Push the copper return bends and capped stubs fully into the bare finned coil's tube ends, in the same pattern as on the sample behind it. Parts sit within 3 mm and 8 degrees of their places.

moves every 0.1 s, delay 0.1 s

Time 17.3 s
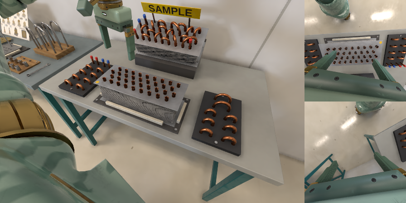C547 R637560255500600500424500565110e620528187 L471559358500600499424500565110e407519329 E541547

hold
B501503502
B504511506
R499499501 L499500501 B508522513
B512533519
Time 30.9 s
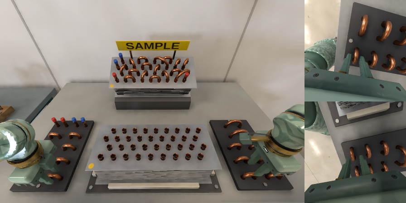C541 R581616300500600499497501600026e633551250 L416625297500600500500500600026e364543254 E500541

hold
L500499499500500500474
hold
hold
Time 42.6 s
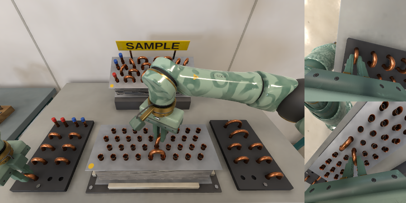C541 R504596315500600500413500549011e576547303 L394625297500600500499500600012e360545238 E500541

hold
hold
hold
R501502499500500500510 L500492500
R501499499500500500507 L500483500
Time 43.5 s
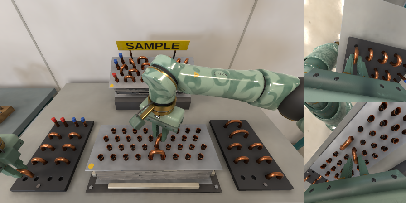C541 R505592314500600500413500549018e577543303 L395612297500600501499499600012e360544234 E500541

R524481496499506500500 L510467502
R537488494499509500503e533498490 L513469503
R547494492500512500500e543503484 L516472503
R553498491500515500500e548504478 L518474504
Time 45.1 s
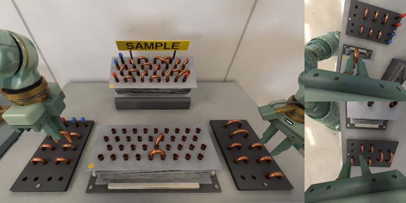C541 R583589301500600500476500597025e634543248 L442578307500600500499500600012e380521276 E500541

R531516494500511500500 L552498512
R527518494500510500500 L553500512
R523521495500509499500 L553500512500500499500
R520523496500507499500 L553500512
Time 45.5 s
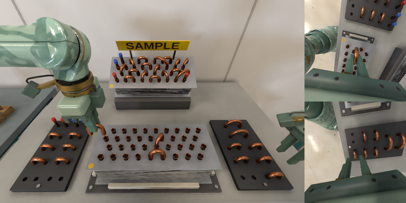C541 R596597299500600500492500600025e636544238 L464578313499600500499500600012e399516290 E500541

R515525497500505500500 L552500512
R511525498 L549501512
R507525498 L540503510
R504522498 L528505507
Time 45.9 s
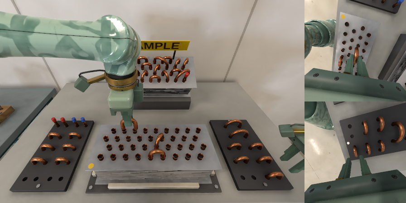C541 R602608298500600499498501600025e636544235 L486578318499600500499500600012e419515298 E500541

R501516499 L515506504
R499509500 L506506502
R499505500 L501505500
R500503499 L500503500
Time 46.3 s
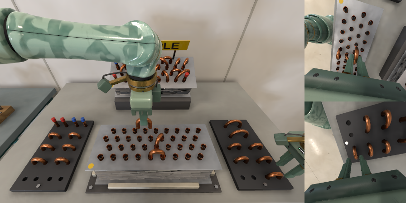C541 R602615298500600499498501600025e637545236 L492581319500600500499500600012e423517300 E500541

hold
hold
hold
R499504500501501500500 L499505500
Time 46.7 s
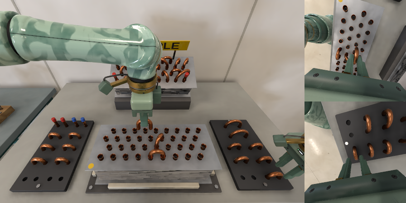C541 R603615298500600499498501600025e637545236 L492582319500600500499500600012e423517300 E500541

R499509500 L499512500
R499513500 L500518500
R500514500500501499500 L500520500
R500512499 L500519500
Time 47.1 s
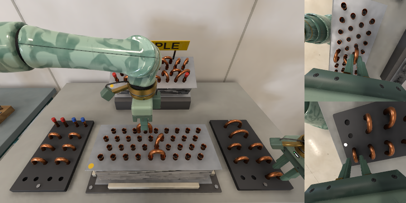C541 R602621298500600500499500600025e636546237 L492589319500600500499500600012e423522301 E500541

R500509499 L500516499
R500506499 L500512499
R500503500501500500474 L500509499
L500508500
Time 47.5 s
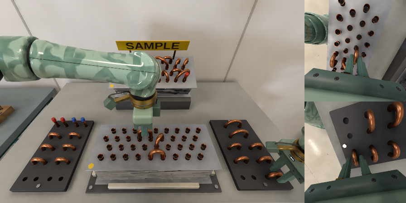C541 R602624298501600500500500600014e636547238 L492595319500600500499500600012e424525302 E500541

L499508500
L499506500
L500505500
hold
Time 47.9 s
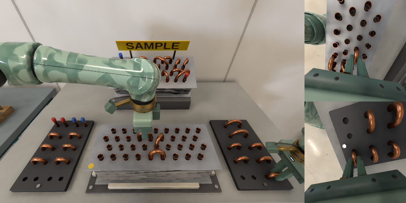C541 R602624298501600501500499600011e636547238 L492597319500600500499500600012e424527303 E500541

hold
hold
hold
R500491500 L500502500500500500510
R500482500 L500500500500500500507
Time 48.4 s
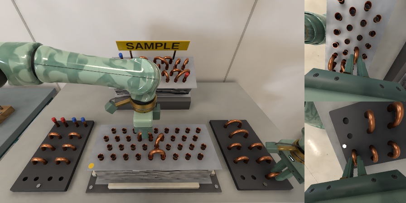C541 R602622298501600501500499600011e636547237 L492597319500600500499500600016e424527303 E500541

R499473500 L500493500
R497466500 L499484499
R495463500 L497477499
R493465500499502500500 L493474499
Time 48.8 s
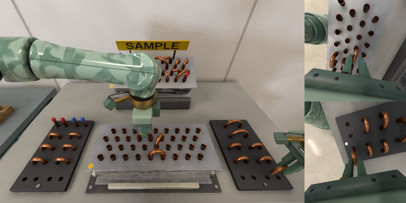C541 R601609298501600501500499600011e637544235 L492592319500600500499500600019e423523302 E500541

R490468501499504500500 L482477498
R487470501500507500500 L470484496500501500503
R484472501500509500500 L459491494
R481474502500510500500 L451496494
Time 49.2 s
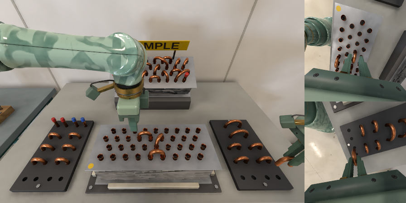C541 R596596299501600501509499600011e636543238 L480584318501600501500499600022e411519297 E500541

R478476503499511500500 L448500494
R475478502499511500500 L446502494499500501503
R473480502500511500500e495497523 L447503494
R470482503500512500500 L449504493
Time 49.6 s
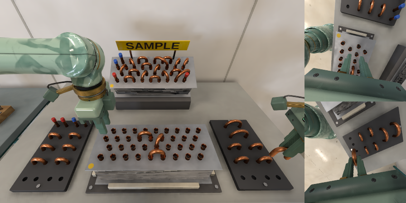C541 R586586300501600500526499597011e634543247 L457585315501600500500500600025e391522287 E500541

R467484503500513501500 L452507494
R465486503500513501500 L454509495
R462488503500513500500 L458511495
R459490503500514500500 L462512495500500501503
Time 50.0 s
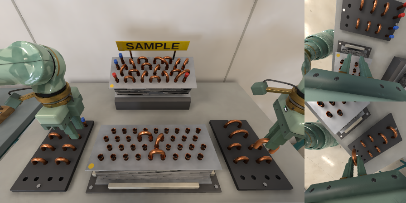C541 R571580301501600500545500590011e629543262 L438589313500600500500500600025e377528274 E500541

R456491504500515500500 L466514495
R454493505500516500500 L469515496
R452496505500516501500 L473518497500500500500
R449498505501517501500 L476520497
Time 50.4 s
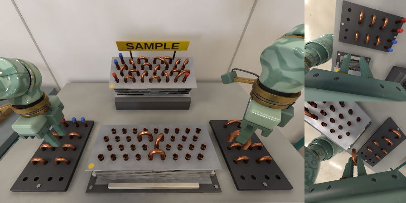C541 R551577303501600500564500577011e616544281 L424596311500600500500500600028e370535265 E500541

R447499504500518500500 L480522497
R446500504500518500500e454499535 L484523498
R446500505501516501500e452498530 L488525499
R450501505501513501500 L491526499
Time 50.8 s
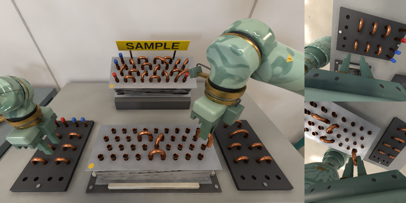C541 R527576305501600499582499557011e596543296 L417606310500600500500500600028e367539260 E500541

R460503504501508501500 L494525499
R471506502e476498509 L497522499
R484507501 L500516499
R494506501500500501500 L501509499
